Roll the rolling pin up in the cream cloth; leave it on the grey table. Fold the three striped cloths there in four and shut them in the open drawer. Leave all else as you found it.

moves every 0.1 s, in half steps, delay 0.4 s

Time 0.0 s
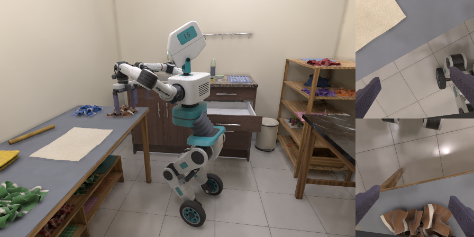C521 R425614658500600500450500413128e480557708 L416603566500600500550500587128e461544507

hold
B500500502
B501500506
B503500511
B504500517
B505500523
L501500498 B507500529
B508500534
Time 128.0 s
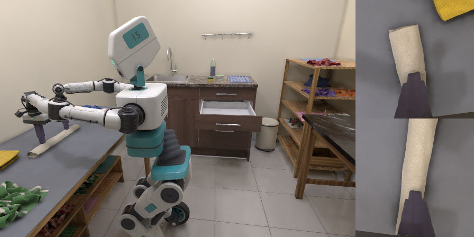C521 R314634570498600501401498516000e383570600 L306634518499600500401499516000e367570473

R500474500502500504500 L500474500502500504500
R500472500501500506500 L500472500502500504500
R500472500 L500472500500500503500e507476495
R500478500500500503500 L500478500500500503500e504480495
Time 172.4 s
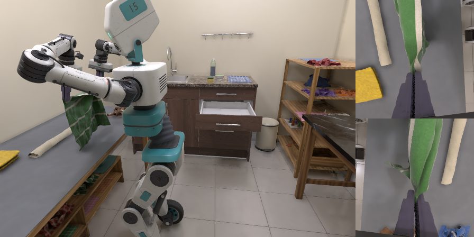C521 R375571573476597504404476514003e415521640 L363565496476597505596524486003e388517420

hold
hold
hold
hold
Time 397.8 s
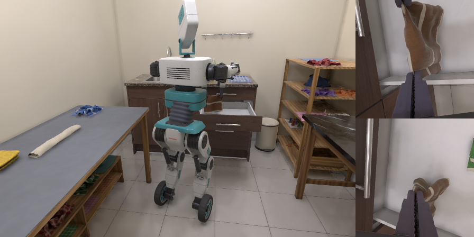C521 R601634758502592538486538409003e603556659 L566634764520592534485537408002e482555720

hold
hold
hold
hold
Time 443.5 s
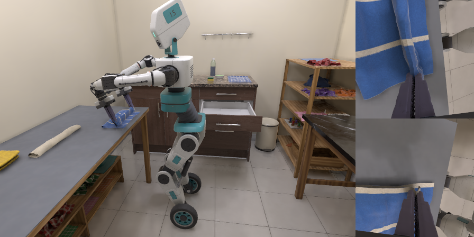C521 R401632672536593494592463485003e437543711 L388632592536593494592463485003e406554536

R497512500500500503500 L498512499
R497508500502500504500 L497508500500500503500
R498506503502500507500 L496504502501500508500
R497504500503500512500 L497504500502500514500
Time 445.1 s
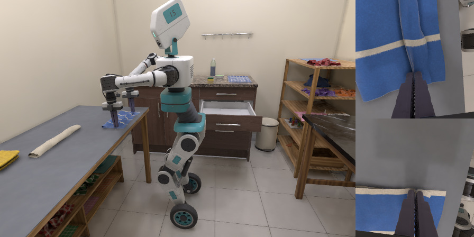C521 R402641672505600499599495484003e444538720 L388641592505600499599495484003e409552524

R503504500500500503512 L504506498500500503511
R506504499e500492497 L506506499
R507504501500500500506 L507506498501500498517
R507504501 L510506497
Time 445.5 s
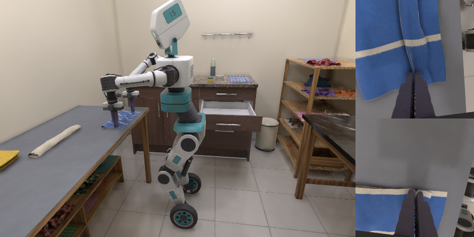C521 R401641672501600500599499484003e445538721 L388641592501600500599499484003e410552524

R507504501501502498507 L510506497498500499505
R510504500
R509504502500500497505 L507504498500500500505
R509504502 L510504497
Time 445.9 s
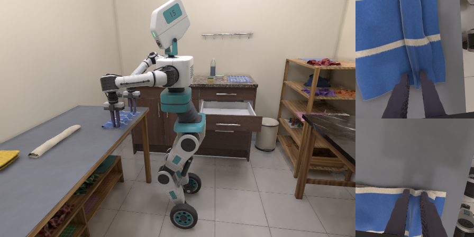C521 R402641672499600500599501484020e445537721 L389641592499600500599501484020e410552523

R509504502500500500503 L510504497500500497504
R509504502 L508504496
R509504502 L507504498
R508504503 L507504498
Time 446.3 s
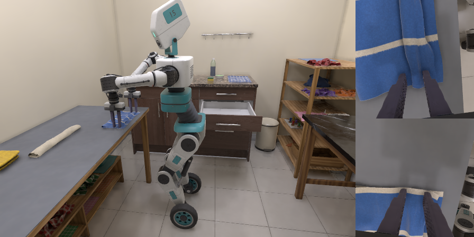C521 R403641672499600500599501484031e446536721 L390641592499600500599500484030e410552522

R508504503 L507504498
R506504502 L507504498
R504502501 L507502498
R504494501 L504494498
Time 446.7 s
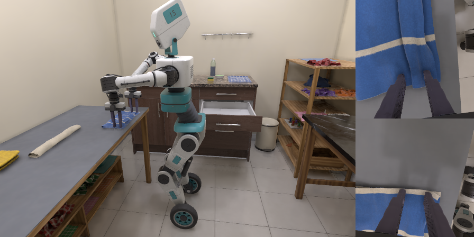C521 R404641672499600500599501484034e447536722 L391641591500600500599500485034e410552522

R504484501 L502484497
R500470500 L500470500
R498458499 L500458500
R500450500 L502450501
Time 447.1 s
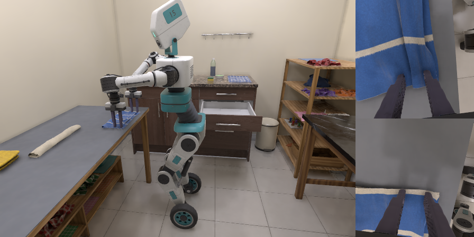C521 R405641672499600500599501484034e447536723 L392641591500600500599500484034e410552521

R500446500 L502446501e502468497
R500452500 L500452500
R500464500 L500464500
R500482500 L500480500
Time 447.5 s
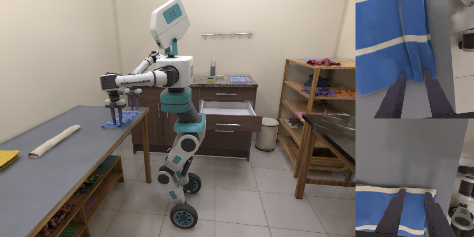C521 R406635672499600500599500484034e449533724 L392635591500600500599500485034e411549520

R500494500
hold
hold
R492500497500492500505 L501504506500494500506
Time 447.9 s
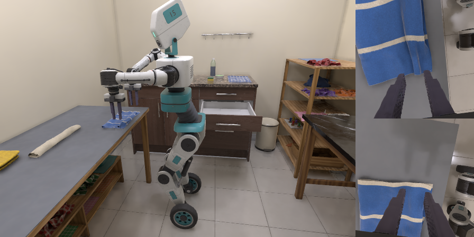C521 R406625672499600500599501484034e451529725 L392625591500600500599500484034e411544519

R482502494500482497510 L503504512500488503511
R476502491500476497500 L505504517500482503500
R473500492498474499515 L506504518500478500515
R470500489498470499500 L505504519500476500500
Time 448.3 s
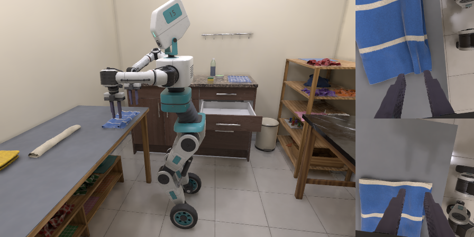C521 R406624672500600500599500484034e452528725 L392624591500600500599500485034e411544519

R466500488500466497500 L505506522502474501500
R463500486500464497500 L507506526500470503500
R464500484498464499500 L509506527500468503500
R464500484498464499500 L509506530503466502500e493498522
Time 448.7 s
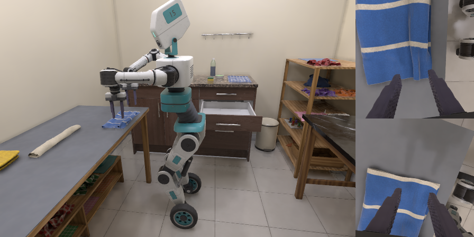C521 R400624670501600499600499503049e448530722 L393625595499600500600501500050e410544522

R465500483498464499500 L509506530503464502500e493496525
R469500481498466499500 L509506530502464501500
R472502480498468499500 L509506530502464501500
R473500479497468500500 L508506532503462502500
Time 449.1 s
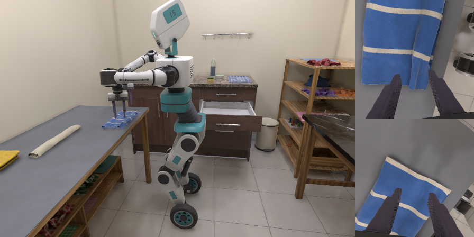C521 R392624667504600499595497530049e443532717 L395626600498600500597502523050e409545527

R476500476497468500500 L510508533503460502500
R475502470498468499500 L510508533503460502500
R475504467498468499500 L510508533503462502500
R475504465497466500500 L510508533503462502500
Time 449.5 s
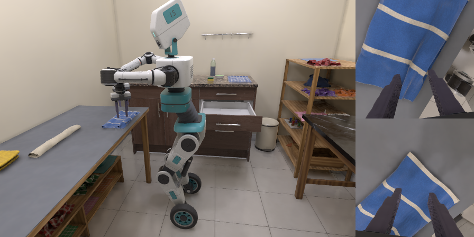C521 R386624663506600499586496551049e438535710 L397628606496600500589503545050e407545533

R474502462496466499500 L511508531503462502500
R474504459496466499500 L509508530503464502500e497500533
R475506457497466500500 L508508529504464501500
R475504457497466500500 L509510527504466501500
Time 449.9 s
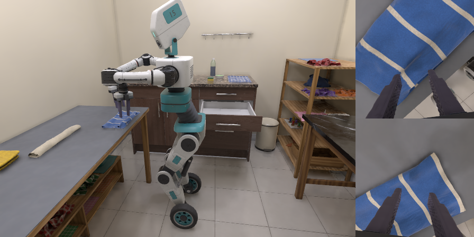C521 R380625656507600499569496573049e433538703 L399629614494600501569504572050e406546539

R477506459498468499500 L509510527504468501500
R478506460497470500500 L507508526503472502500
R480506461497472500500 L507510523502474501500
R480504467497474500500 L505510519502476501500
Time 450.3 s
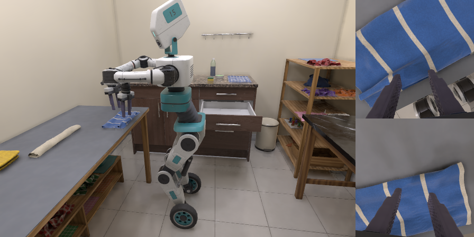C521 R375626647508600498547498588049e428541693 L401631621492600501546502589050e405547546

R484504469497476500500 L505510517504480501500
R485504473497482500500 L504510514503484500500
R487504477498486499500 L504510511502486501500
R492504484500490500500 L503510510502490501500
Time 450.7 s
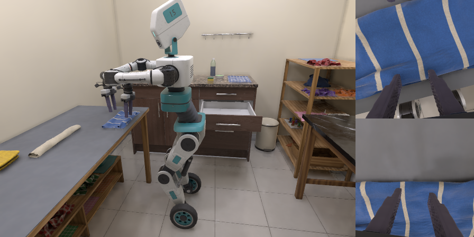C521 R371627639510600498529499596049e425545682 L403633626491600501528502596050e405549552

R496504489499492502500 L502512504
L500512503500498500500
R498502499500500500500 L500514500
L500516500e500502500
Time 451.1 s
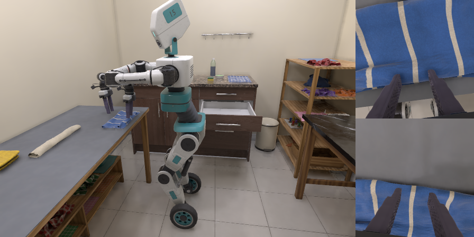C521 R367628633511599498513501599049e424548672 L404636629490599502514500599050e405551555

R500502500 L500518500e500504503
L500514500e500504503
L500510500
L497504500
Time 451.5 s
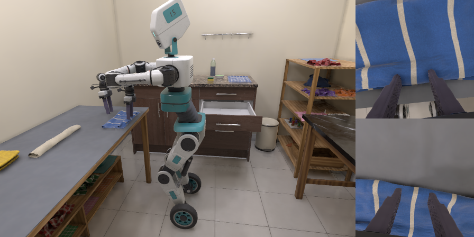C521 R367628632510599498511501599049e424549670 L404639630490599502512500599050e405553556

L492504501
R500502500 L486504502
L480504502
L480504502
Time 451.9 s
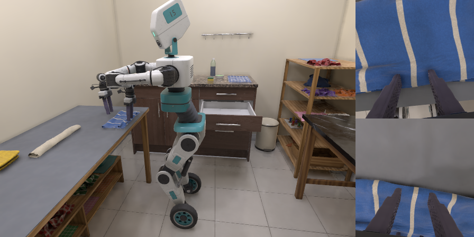C521 R367628632510599498511501599049e424550670 L404641630490599502513500599050e405554556

R499502502 L480504502
L483504502
R500504500 L486502502
L492494501
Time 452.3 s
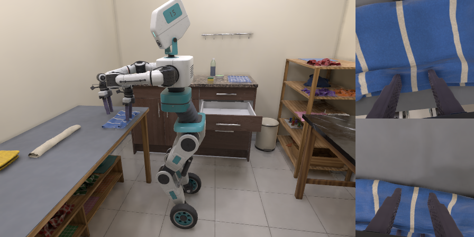C521 R367628632510599498511501599049e424550670 L401641630490600502513500599050e405554557

L497486498
R504504498 L505484497
R510508497 L514486498
R512510497500500503500 L522490497
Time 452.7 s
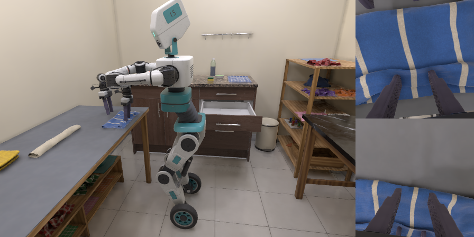C521 R367629632510599498511501599049e424550670 L398641631490600502513500599050e405554557

R515510497 L528492497
R515510497 L527496495
R512508497 L521496496
hold
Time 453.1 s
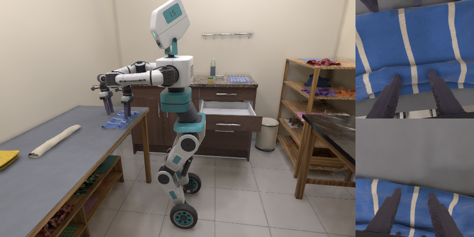C521 R368630632510599498511501599049e424550671 L400638630490599502513500599050e405553556

L503500500
R500500500
hold
R501502498
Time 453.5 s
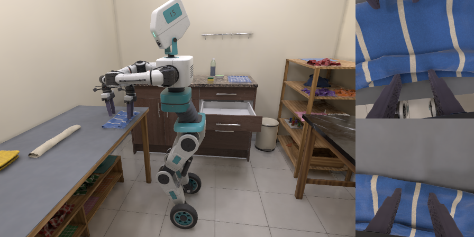C521 R371632631509600498511501599049e425549675 L405637629490599502513500599050e405552555

R502512501500502500500 L502504501500498497500
R502524501500504500500 L503508500
R500530503501504498500 L503512500501498496500
R500530500500504497500 L503514500499498494500
R500524500 L501514498
R500520500 L503514500
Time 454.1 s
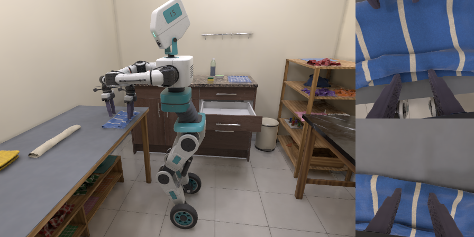C521 R371633631509600498511501599049e425550675 L405637629490600501512500599050e405552556

R500514500 L502512501e500502503
R500510500 L500510500e500500503
L500506500e500500500
R500504500
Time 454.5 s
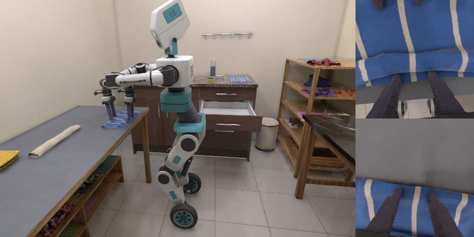C521 R371639631511599498514501599049e425554674 L406639629493600501511500599050e405555556

hold
hold
R500504500500500500496 L498506499500500500495
hold
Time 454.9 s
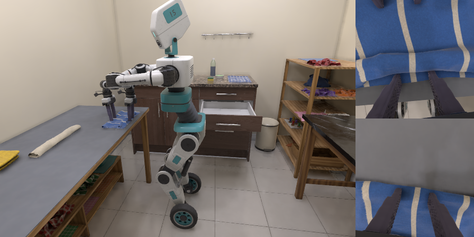C521 R371641631510599498514501599049e425555673 L406641629493600501511500599050e405555556

hold
hold
hold
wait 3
R500504500500500500493 L499506502500500500492
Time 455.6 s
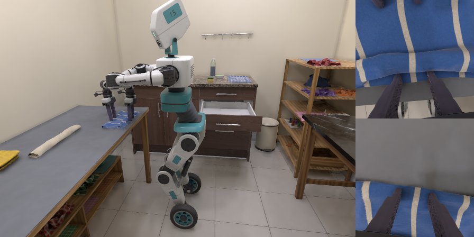C521 R371641631510599498514500599049e425555673 L406641629493600501511500599046e405555556

hold
hold
R500504497498500499500
R501504498498500499492 L498506499500500500493
hold
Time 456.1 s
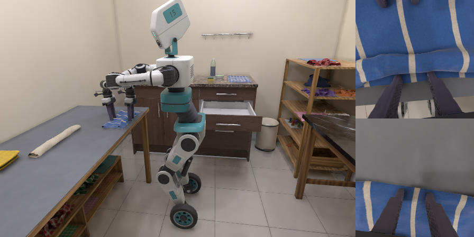C521 R371641632510599498514500599040e425555673 L406641629493600501511500599046e405555556

hold
hold
R501504498498500499491 L498506499500500500490
L498506499500500500490
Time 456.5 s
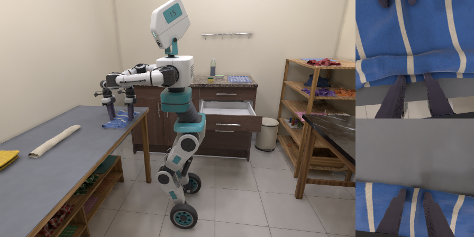C521 R371641632510599498515500599033e425555673 L406641630493600501511500599033e405555557

hold
hold
R501504496500500500492 L498506499500500500492
hold
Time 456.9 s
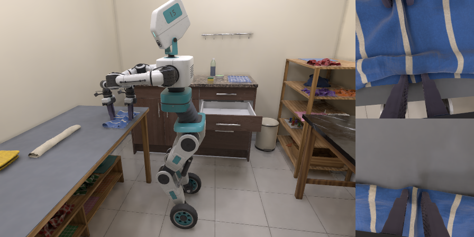C521 R371641632510599498515500599024e425555673 L406641630493600501511500599024e405555556

hold
hold
R502504497498498499491 L498506499500500500493
R502504497498498499491
hold
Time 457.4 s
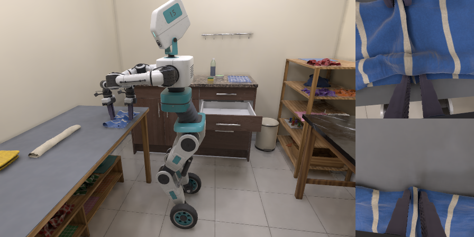C521 R371641632510599499515500599017e425555673 L406641630493600501511500599017e405555556

hold
L498506499500500500496
R501504498498500499490
L498506499500500500503
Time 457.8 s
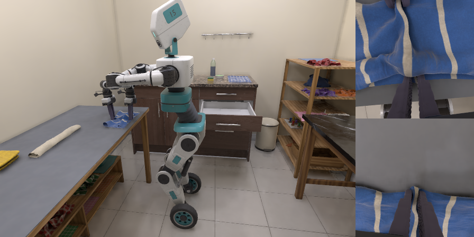C521 R372641631510599499514500599012e425555673 L406641629493600501511500599011e405555556

hold
L498506499500500500495
hold
hold
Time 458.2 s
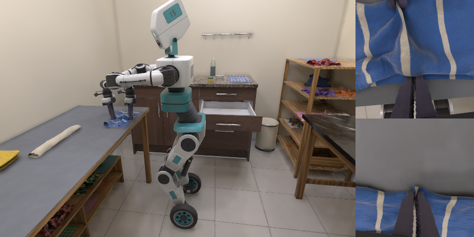C521 R372641631510599498514500599005e425555673 L406641629493600501511500599004e405555556

hold
hold
hold
hold
hold
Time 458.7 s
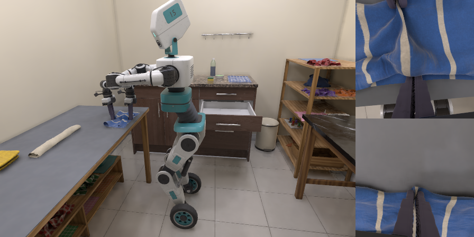C521 R372641631510599498514500599005e425555673 L406641629493600501511500599002e405555556

R502506501 L497506500
hold
R502506501500500500500
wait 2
R502496501 L498494499
R502484501 L498482499
R500470500 L498466499502500501500
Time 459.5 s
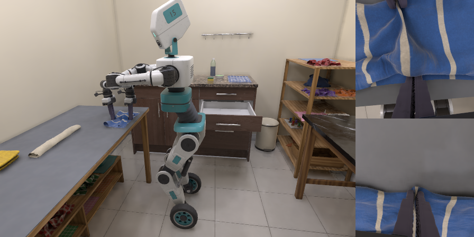C521 R372641631510599498514501599005e425555674 L406641629493600501511500599002e405555556

R500460497 L500456500500500503500
R499450502500500503500 L501450498501500506500
R498446503 L501448498501500508500
R498452503 L500452497e501464496
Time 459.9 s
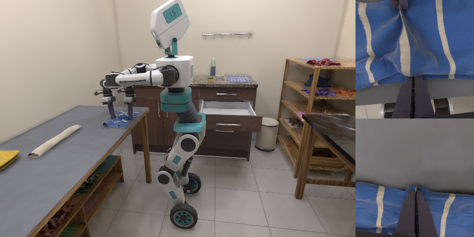C521 R372639631510599498514500599002e425553675 L405639629493600501511500599002e405554556

R499464502e503472502 L500464497499500504500
R499480502e503482502 L500482500500500503500
Re502492501
R500502500
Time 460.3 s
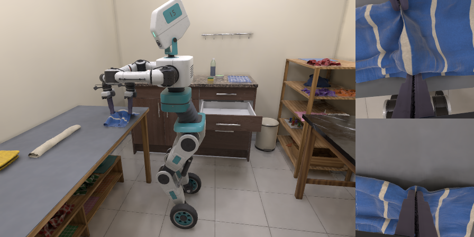C521 R372628632509600498514501599002e425547677 L405628629488599502511499599002e405548554

hold
hold
R502484501 L503484500
R503466500 L506466499
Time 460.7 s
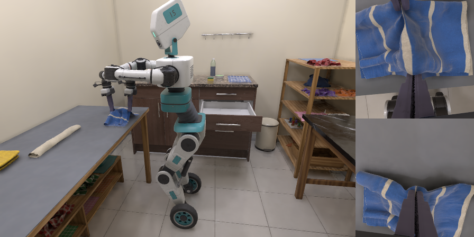C521 R372624632509600498514501599002e425544677 L405624629486599502511499599002e405544554

R506452499 L507450498
R506444499 L510444497499500502500
R507434501 L510436497
R507428501 L510430497500502500500
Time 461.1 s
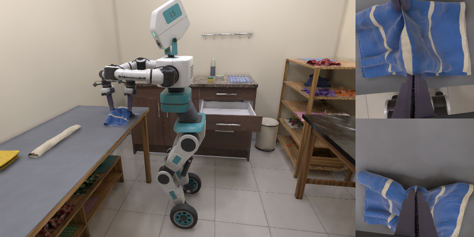C521 R372623632509600498514500599002e425543678 L405623629486599502511499599002e405543554

R507426501502498501500 L510424497502502501500
R508424499 L510424497
R508426499 L512426497499500502500
R507428501 L511430499e512456501
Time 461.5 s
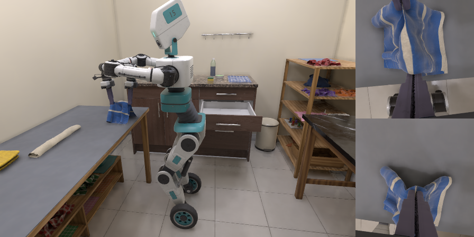C521 R374609632509600498514501599002e426537679 L407609628485599502511499599002e406537553

R507434501 L508436499
R506442499 L508442499500502500500
R503454500 L508454499
R503466500500498500500 L506466499
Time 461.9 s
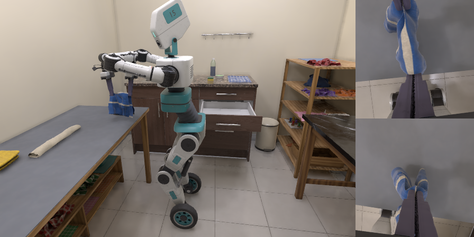C521 R376592632509600499513500599002e428529680 L410592628484599503512499599002e407529552

R500482500 L503482500
R499494502499500502500 L501494498
hold
R497502500
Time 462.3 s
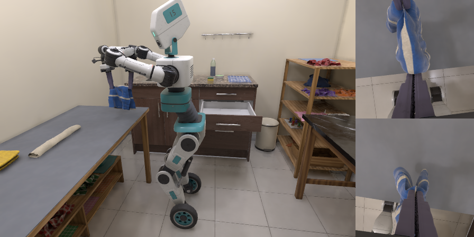C521 R377581632509600499513500599002e430523679 L411581628483599503513499599002e410522552

hold
hold
hold
hold
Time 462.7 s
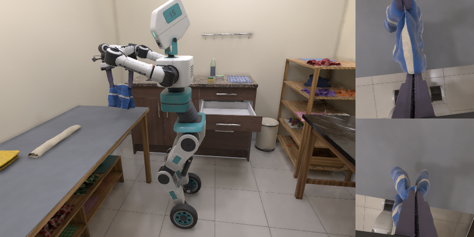C521 R377579632509600498512501599002e430521679 L411579627483599503513499599002e410521552

hold
hold
hold
hold
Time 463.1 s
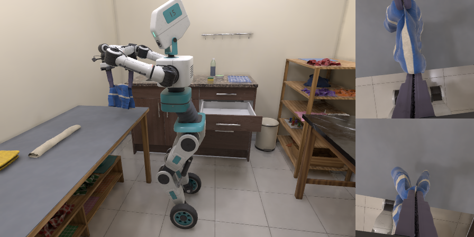C521 R377579632509600498512501599002e430521679 L411579627483599503513499599002e410521552

hold
hold
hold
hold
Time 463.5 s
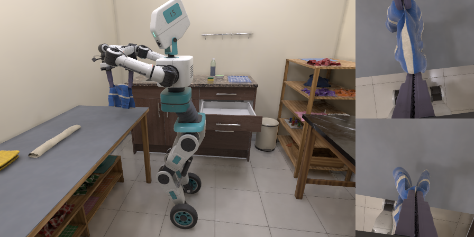C521 R377579632509600498512501599002e430521679 L411579627483599503513499599002e410521552

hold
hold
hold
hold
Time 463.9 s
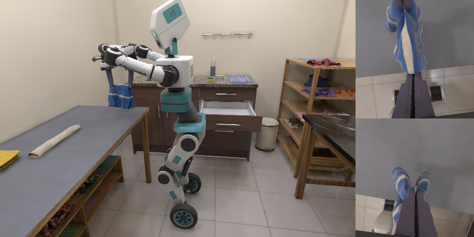C521 R377579632509600498512501599002e430521679 L411579627483599503513499599002e410521552

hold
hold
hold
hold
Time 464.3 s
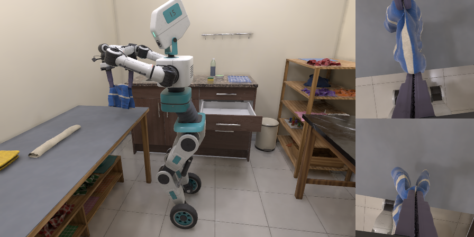C521 R377579632509600498512501599002e430521679 L411579627483599503513499599002e410521552

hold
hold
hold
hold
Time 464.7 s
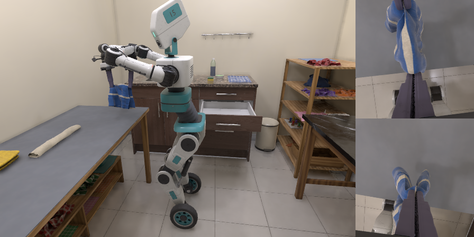C521 R377579632509600498512501599002e430521679 L411579627483599503513499599002e410521552

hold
B500500497
B500500491
B500500485
